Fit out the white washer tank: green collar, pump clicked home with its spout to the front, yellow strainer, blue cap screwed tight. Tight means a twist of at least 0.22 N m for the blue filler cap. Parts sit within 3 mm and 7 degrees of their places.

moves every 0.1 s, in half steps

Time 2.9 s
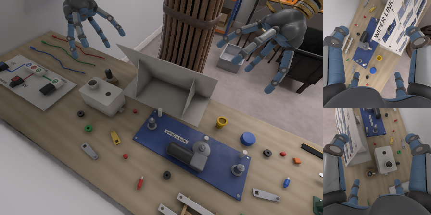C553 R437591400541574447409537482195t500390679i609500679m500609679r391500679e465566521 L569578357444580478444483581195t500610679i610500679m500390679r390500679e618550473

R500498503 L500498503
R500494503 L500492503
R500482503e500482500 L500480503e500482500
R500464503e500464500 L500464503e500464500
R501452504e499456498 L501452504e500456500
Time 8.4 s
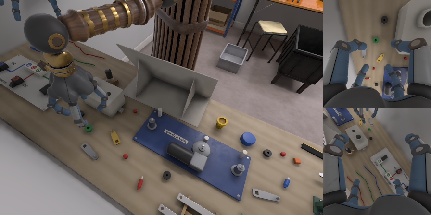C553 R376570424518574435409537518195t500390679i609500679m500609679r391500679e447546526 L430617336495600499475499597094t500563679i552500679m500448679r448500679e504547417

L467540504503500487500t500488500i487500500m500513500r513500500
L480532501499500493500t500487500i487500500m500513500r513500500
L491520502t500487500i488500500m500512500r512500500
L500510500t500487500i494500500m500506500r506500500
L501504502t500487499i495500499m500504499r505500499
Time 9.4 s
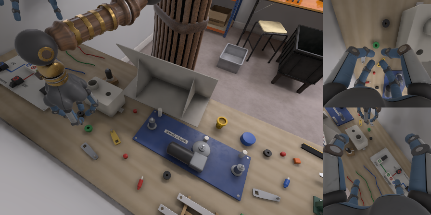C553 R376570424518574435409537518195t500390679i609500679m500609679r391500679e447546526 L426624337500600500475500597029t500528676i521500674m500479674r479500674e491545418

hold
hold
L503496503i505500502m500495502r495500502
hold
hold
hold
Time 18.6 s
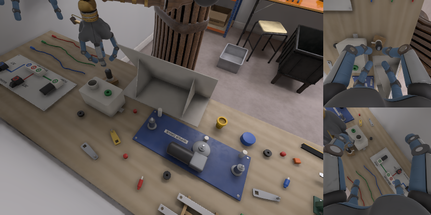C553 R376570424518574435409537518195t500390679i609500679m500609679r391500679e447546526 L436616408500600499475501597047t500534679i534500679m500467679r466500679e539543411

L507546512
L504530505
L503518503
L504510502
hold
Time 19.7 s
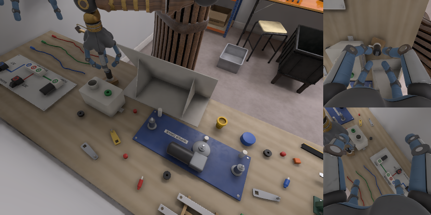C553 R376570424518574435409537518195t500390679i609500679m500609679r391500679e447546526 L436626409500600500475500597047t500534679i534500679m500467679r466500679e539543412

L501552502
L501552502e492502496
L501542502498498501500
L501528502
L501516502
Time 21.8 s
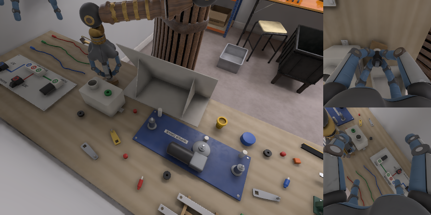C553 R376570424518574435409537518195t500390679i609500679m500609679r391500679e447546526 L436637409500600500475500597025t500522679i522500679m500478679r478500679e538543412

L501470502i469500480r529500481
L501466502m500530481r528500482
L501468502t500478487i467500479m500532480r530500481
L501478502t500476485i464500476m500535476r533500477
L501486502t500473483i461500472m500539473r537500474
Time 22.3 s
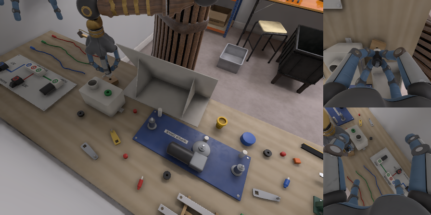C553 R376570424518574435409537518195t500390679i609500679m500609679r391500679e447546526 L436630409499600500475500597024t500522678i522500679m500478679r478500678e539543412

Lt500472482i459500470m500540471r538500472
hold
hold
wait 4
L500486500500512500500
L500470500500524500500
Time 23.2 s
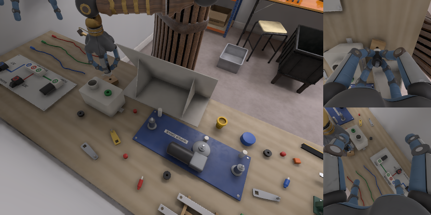C553 R376570424518574435409537518195t500390679i609500679m500609679r391500679e447546526 L436627409499600500481500598023t500521678i522500679m500478678r478500678e539543412

L502460499500536500500e500498482
L499454496500546500500e498498478
L496454493500550500500e494498479
L495456491499552498500
L494462489499554498500
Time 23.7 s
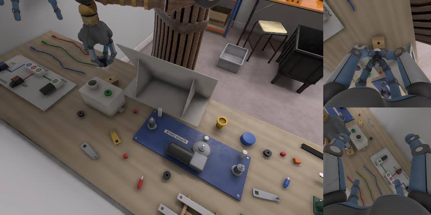C553 R376570424518574435409537518195t500390679i609500679m500609679r391500679e447546526 L435616407500600500527500596023t500521678i522500679m500478678r478500678e539542406

L491464486500556500500
L489468483500554500500
L489472480500554500500e484500480
L488476479500554500500e484500477
L488482476500554500500e482500481
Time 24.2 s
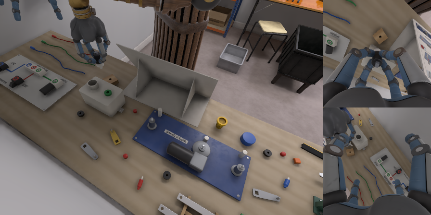C553 R376570424518574435409537518195t500390679i609500679m500609679r391500679e447546526 L431608401500600501572500569023t500521678i522500679m500478678r478500678e536542401

L487486475500554500500
L487488475498554501500
L488488473498554501500
L490488472497554500500e484498477
L492488471497554500500i459499470m501540471e486496473
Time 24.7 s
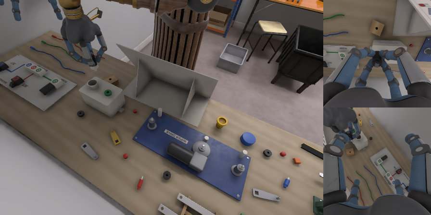C553 R376570424518574435409537518195t500390679i609500679m500609679r391500679e447546526 L428605394500600500596500529023t500521678i522500679m500478678r478500678e532541396

L494488471500554500500e490492472
L499488470500554500500e496490467
L503490469498554501500
L509490470498556501500
L513488469500556500500
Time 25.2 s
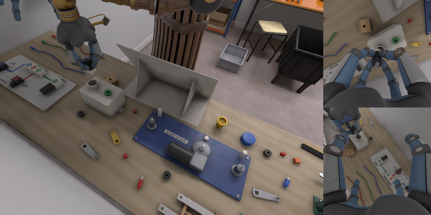C553 R376570424518574435409537518195t500390679i609500679m500609679r391500679e447546526 L428603384500600500596500471023t500521678i522500679m500478678r478500678e532538386

L519488469500554500500e513472440
L523490471500554500500
L527490473500554500500
L533490473500552500500
L535492474500552500500
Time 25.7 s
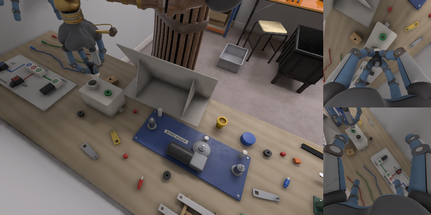C553 R376570424518574435409537518195t500390679i609500679m500609679r391500679e447546526 L436600376500600500568499427023t500521678i522500679m500478678r478500678e539528369

L538494474500550500500
L535494477501540502500e525454449
L529496482501526502500
L521500485500514500500
L516502492
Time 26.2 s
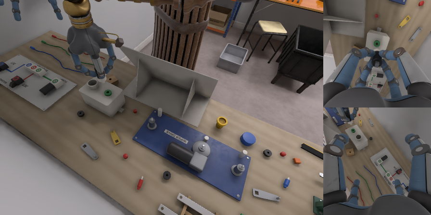C553 R376570424518574435409537518195t500390679i609500679m500609679r391500679e447546526 L443600369500600500545500411023t500521678i522500679m500478678r478500678e546518358

L509502498
L504502502
hold
L501500502
hold
hold
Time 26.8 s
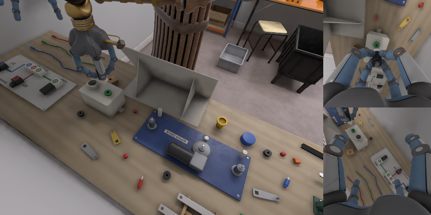C553 R376570424518574435409537518195t500390679i609500679m500609679r391500679e447546526 L444601369500600500546500411023t500521678i522500679m500478678r478500678e547517358

hold
hold
L501496504
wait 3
L501518504
L499540506
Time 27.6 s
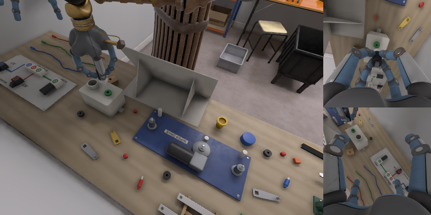C553 R376570424518574435409537518195t500390679i609500679m500609679r391500679e447546526 L444602369500600500546500411023t500521678i522500679m500478678r478500678e547518358

L499550506
L501550504500502500500
L503540503
L501526502500500500500
L500514503
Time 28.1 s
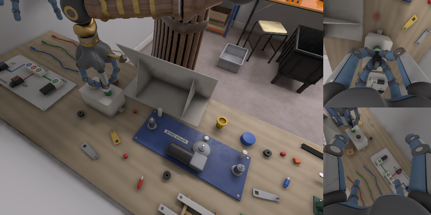C553 R376570424518574435409537518195t500390679i609500679m500609679r391500679e447546526 L444614370500600500545500411023t500521678i522500679m500478678r479500678e545520360

L501508504t501475484i462499473m502538474r535501475
L503504503t501480488i469499480m502531481r528501482
L501500502t501480489i470499481m502530482
Lt501480489
Lt501480488m502530481
hold
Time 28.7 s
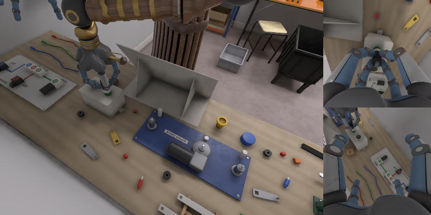C553 R376570424518574435409537518195t500390679i609500679m500609679r391500679e447546526 L444616370500600500545500411024t500522678i522500679m500478679r478500678e545521361

L501504502
L503512503
L501514504
L500514503t501479487i467499479m502532479r529501481
L501514502t501476485i464499475m502535476r533500477
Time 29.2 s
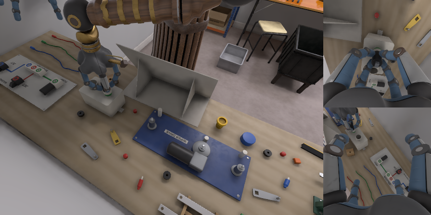C553 R376570424518574435409537518195t500390679i609500679m500609679r391500679e447546526 L444619370500600500545500411024t500521678i522500679m500478678r478500678e544522362

L503514503t501474483i460499472m501539473r536501474
L503522503t501473482i459499470m501540471r538501473
L501528502t500472482i459500470m500540471r538500472
L501532502
L503536503
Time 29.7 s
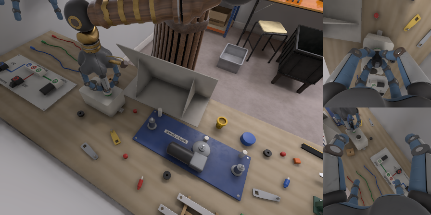C553 R376570424518574435409537518195t500390679i609500679m500609679r391500679e447546526 L444620369500600500545500411023t500521678i521500678m500479678r479500677e544522362

L501536504
hold
hold
L502524506e494502499
L502514506
L502506506
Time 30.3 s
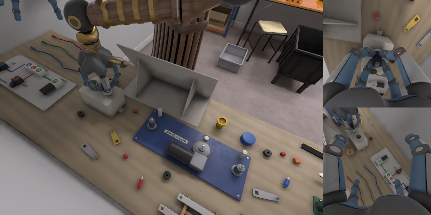C553 R376570424518574435409537518195t500390679i609500679m500609679r391500679e446546526 L444620369501600500545500411023t500521678i522501678m500479678r479500677e543521361

L501500507
L501496507
L499494506
L499494506
hold
hold
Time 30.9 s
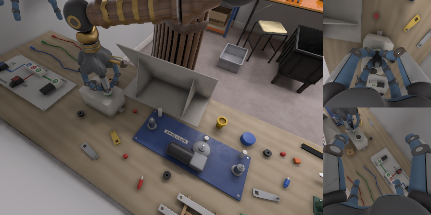C553 R376570424518574435409537518195t500390679i609500679m500609679r391500679e447546526 L444620369501600500545500411023t500522678i522501678m500479678r479500678e544521361

L499496506t500478487i468499480m500531480r530500481
L499498506t500492496i488500494m500512494r511500494
Lt500501500i501500500m500499500r499500500
Lt500501500m500499500
Lt500501499i501500499m500498499r499500499
L501500504t500501499i501500499r499499499
Lt500505500i506499500m500494500r495499500
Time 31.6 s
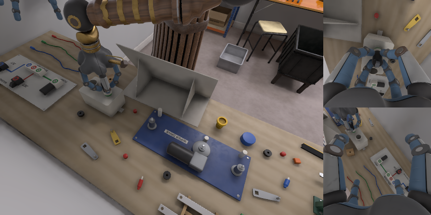C553 R376570424518574435409537518195t500390679i609500679m500609679r391500679e447546526 L444620370500600500545500411030t500526678i525501678m500476678r475500678e544521361

L501494504t500512500i513499500m500488501r487499501
L503474503t500514500i514499500m500487501r486500501
L504452499t500509500i509500500
L511434491500496500500t500503500m500495500r496500500
L523428481500494500500
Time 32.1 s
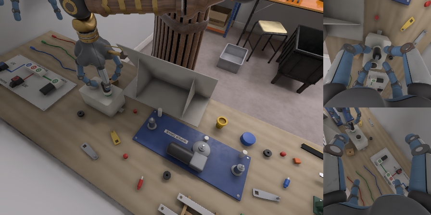C553 R376570424518574435409537518195t500390679i609500679m500609679r391500679e447546526 L445608368500600500547500412057t500539679i538500678m500462679r461500679e547519360

L550452459500490500500
L573480438500484500500e566462495
L584498429500480500500e569462503
L584506429502478499500
L582508430500478500500
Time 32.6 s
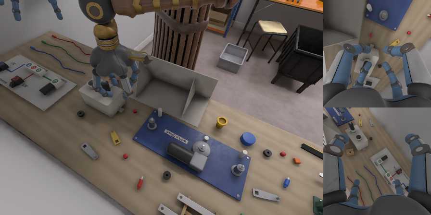C553 R376570424518574435409537518195t500390679i609500679m500609679r391500679e447546526 L466605351500600501561501421058t500539679i538500678m500462678r462500679e565510361

L582506433499476498500
L585508433499474498500e551492544
L585508436500474500500e548508562
L587508436500472500500
L587508436499470498500
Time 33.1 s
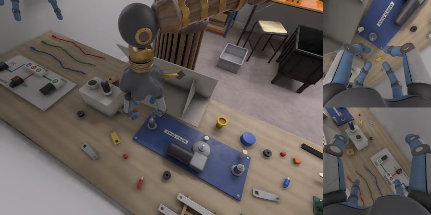C553 R376570424518574435409537518195t500390679i609500679m500609679r391500679e447546526 L490607332500600501579501439058t500539679i538500678m500462678r462500679e579507373

L589510438499470498500e527504545
L591510441497470500500e518520560
L592510445499470498500e518512547
L593508450499470498500
L596510453499470498500
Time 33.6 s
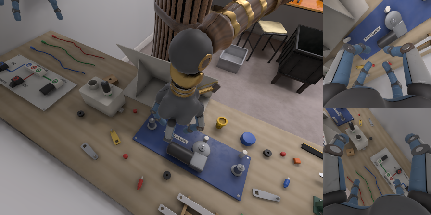C553 R376570424518574435409537518195t500390679i609500679m500609679r391500679e447546526 L515611316500600501593500464058t500539679i538500678m500462678r462500679e586508385

L598512456499470498500
L602512463497472500500
L604512472497472500500
L606512488500472500500
L606512504499472498500
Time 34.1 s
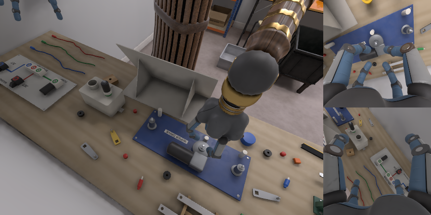C553 R376570424518574435409537518195t500390679i609500679m500609679r391500679e446546526 L544615309500600501600500492058t500539679i538500678m500462678r462500679e591506392

L601514529499474498500
L590516553499474498500
L574514574500476500500
L558512590500478500500
L544516598499480498500
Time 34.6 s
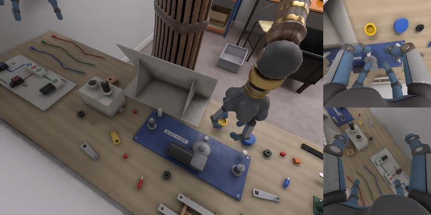C553 R376570424518574435409537518195t500390679i609500679m500609679r391500679e446546526 L565619327500600500599500515058t500539679i538500678m500462678r462500679e597506413

L534522596500482500500
L526530577500486500500
L519534554502490499500
L510530531
L503522513
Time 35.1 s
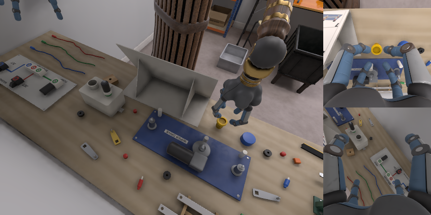C553 R376570424518574435409537518195t500390679i609500679m500609679r391500679e446546526 L570627342501600500597499524058t500539679i538500678m500462678r462500679e596507430

L501514504
L501508504
hold
L500498503
hold
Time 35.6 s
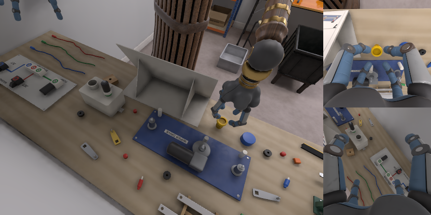C553 R376570424518574435409537518195t500390679i609500679m500609679r391500679e446546526 L570629343501600500597499524058t500539679i538500678m500462678r462500679e596508430

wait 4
L498498501
hold
hold
L501500502
hold
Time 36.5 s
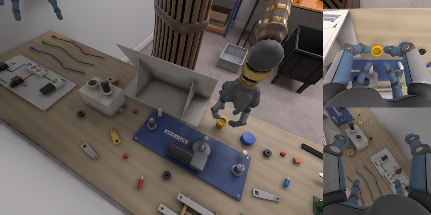C553 R376570424518574435409537518195t500390679i609500679m500609679r391500679e446546526 L570629342501600500597499524058t500539679i538500678m500462678r462500679e595508429

L498508501
L497522500498498501500
L496536498
L500544500
L498540501
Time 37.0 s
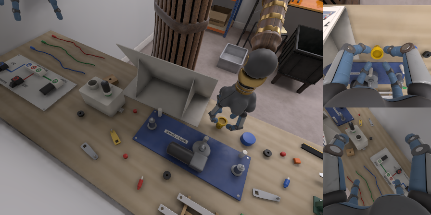C553 R376570424518574435409537518195t500390679i609500679m500609679r391500679e446546526 L569637342500600500597500525058t500539679i538500678m500462678r462500679e592511427

L501528502
L501516502
L500510503
hold
L503500503
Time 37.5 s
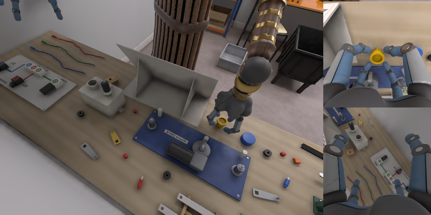C553 R376570424518574435409537518195t500390679i609500679m500609679r391500679e446546526 L569642342500600500597500525058t500539679i538500678m500462678r462500679e590514426

hold
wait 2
L503498503t500496500i496500500m500504500r504500500
L503496503
L503498503t500496500i496500500m500504500r504500500
Lt500496500i496500500m500504500r504500500
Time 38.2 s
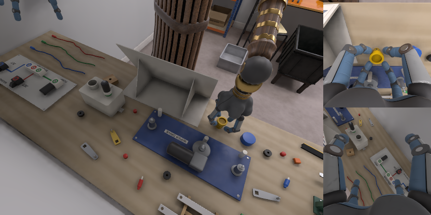C553 R376570424518574435409537518195t500390679i609500679m500609679r391500679e446546526 L570642342500600500597500525051t500536678i535500678m500465679r465500679e591513426

Lt500496500i496500500m500504500r504500500
Lt500496500i496500500m500504500r504500500
Lt500496500i496500500m500504500r505500500
L500494503t500496500i496500500m500504500r505500500
L500474503t500499500i499500500m500501500r501500500
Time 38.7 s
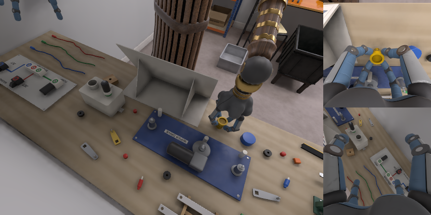C553 R376570424518574435409537518195t500390679i609500679m500609679r391500679e446546526 L570641342500600500597500525041t500530679i531500679m500469679r470500679e591513426

L501452502498500501500t500496498i494500497m500507497r506500497
L500426500493500498500t500493496i488500494m500512494r512500494
L498408501491502495500t500491495i485499493m500515493r514500493
L497398503488500492500i486499494e508482558
L497392500484500490500r513501494e491498572
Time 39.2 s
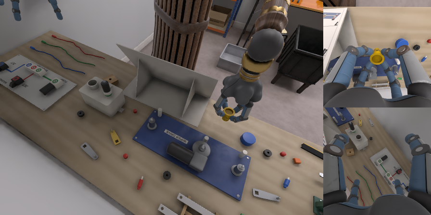C553 R376570424518574435409537518195t500390679i609500679m500609679r391500679e446546526 L570621342504600493597498525038t500529678i529500678m500471678r471499678e596507437

L493392495483500488500m499513494e480508570
L490392490483500488500e477512557
L487394485485500491500e490502532
L485398476488500495500e504494505
L477408459
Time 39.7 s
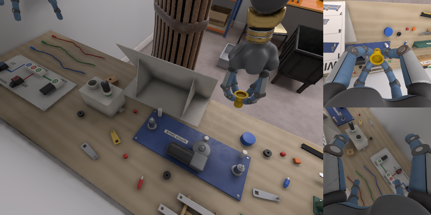C553 R376570424518574435409537518195t500390679i609500679m500609679r391500679e446546526 L567591337513597478596493526038t500529678i529500678m500471678r471500678e593507449

L463424448497500503500
L435452455497500505500
L412478474497502505500
L398490501497502505500
L394494522498502507500
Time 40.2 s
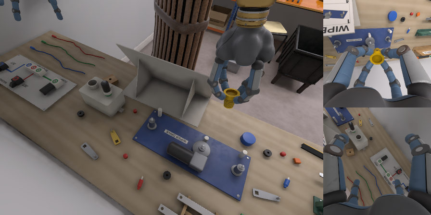C553 R376570424518574435409537518195t500390679i609500679m500609679r391500679e446546526 L548580328509597476597497525038t500529678i529500678m500471678r471500678e590513438

L396498531499500508500
L398500537499500508500
L401500540501502507500e481518487
L401502540501502507500e486514483
L402502541502502509500e477520488
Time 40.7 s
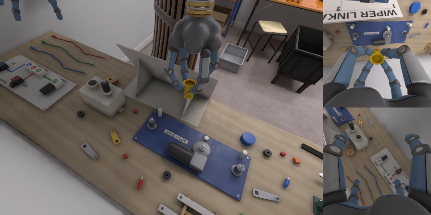C553 R376570424518574435409537518195t500390679i609500679m500609679r391500679e446546526 L519580337503597475597503524038t500529678i529500678m500471678r471500678e583519435

L405502544500502510500e471526493
L404502547500502510500e468526493
L403500549503502510500
L404500547503502510500
L404502547503500510500
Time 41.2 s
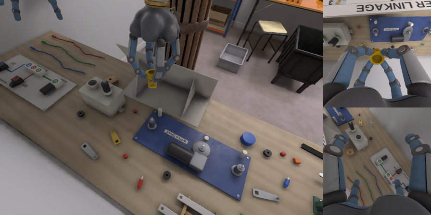C553 R376570424518574435409537518195t500390679i609500679m500609679r391500679e446546526 L491581349494597476597512523038t500529678i529500678m500471678r471500678e574527433

L404504547505500509500
L406504549505502509500
L406502549506502508500
L406502549508502506500
L406504549511502504500
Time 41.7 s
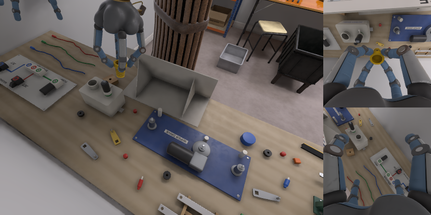C553 R376570424518574435409537518195t500390679i609500679m500609679r391500679e447546526 L464582362487597481596517523038t500529678i529500678m500471678r471500678e560535428

L404506550514502499500
L404510550518500493500
L406518546517500489500
L409530546515500487500
L416542543513500487500
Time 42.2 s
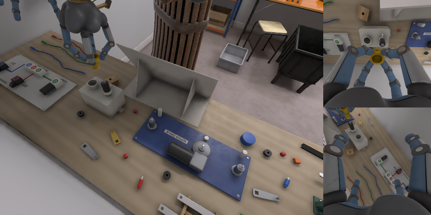C553 R376570424518574435409537518195t500390679i609500679m500609679r391500679e447546526 L437587375494600496597507525038t500529678i529500678m500471678r471500678e532545423

L437550533508502491500
L459554523503500495500
L480544514
L495530507500500500500
L500518503
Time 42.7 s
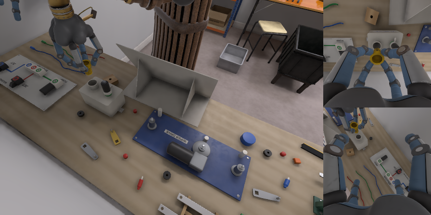C553 R376570424518574435409537518195t500390679i609500679m500609679r391500679e447546526 L427600380500600500597500525038t500529678i529500678m500471678r471500678e521547422

L501512502
Lt500492497i487500494m500513494r513500494
hold
hold
hold
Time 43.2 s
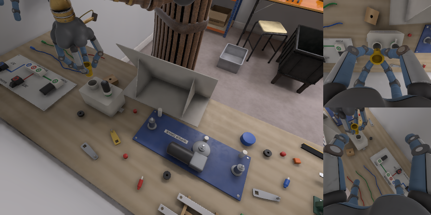C553 R376570424518574435409537518195t500390679i609500679m500609679r391500679e447546526 L427601380500600500597500525038t500529678i529501678m500471678r471500678e522546422

hold
hold
L503498500
hold
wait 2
L500520500
